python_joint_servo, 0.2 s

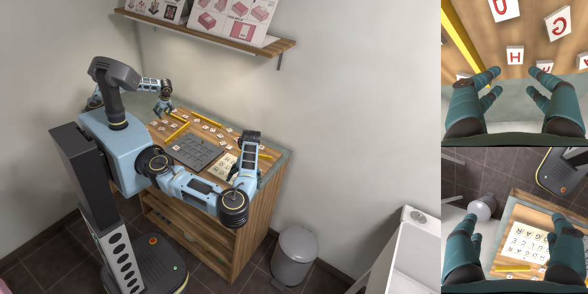R joints 103 83 -95 120 -85 95 97, 392 -343 163, 0 0 -100, -50 86 0, 112, tips 19 -66 131, 19 66 131, -19 66 131, -19 -66 131. L joints 96 63 -108 90 -102 86 -151, 498 428 73, -1 29 -96, -100 -2 1, 42, tips 19 29 131, 19 -29 131, -19 -29 131, -19 29 131. Torso joints 714. Base. Camera -237 -790 967, 56 53 -64, 72 -69 5
right.servo_j([1.789, 1.441, -1.664, 2.090, -1.483, 1.664, 1.696])
right.gripper.move(0.112)
right.move_thumb(0.019, -0.066, 0.131)
right.move_index(0.019, 0.066, 0.131)
right.move_middle(-0.019, 0.066, 0.131)
right.move_ring(-0.019, -0.066, 0.131)
left.servo_j([1.684, 1.100, -1.892, 1.563, -1.777, 1.494, -2.633])
left.gripper.move(0.042)
left.move_thumb(0.019, 0.029, 0.131)
left.move_index(0.019, -0.029, 0.131)
left.move_middle(-0.019, -0.029, 0.131)
left.move_ring(-0.019, 0.029, 0.131)
torso.move(0.714)
base.move(0.000, 0.000, 0.000)

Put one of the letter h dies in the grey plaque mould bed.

left.servo_j([1.654, 1.096, -1.901, 1.564, -1.791, 1.457, -2.606])
left.gripper.move(0.033)
left.move_thumb(0.019, 0.023, 0.130)
left.move_index(0.019, -0.020, 0.129)
left.move_middle(-0.019, -0.022, 0.130)
left.move_ring(-0.019, 0.022, 0.130)
